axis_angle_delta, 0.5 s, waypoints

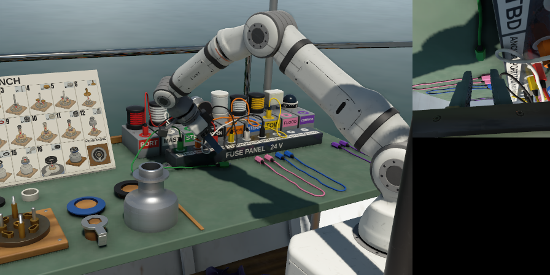R 648 87 919, -12 -63 -76, 98 -19 0, 25. Camera -517 771 1429, 82 -46 -34, -48 -88 3

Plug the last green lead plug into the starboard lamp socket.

position: -0.2 -0.8 -1.5; rotation: -0.61 0.15 0.78 3.9; gripper: 3.0
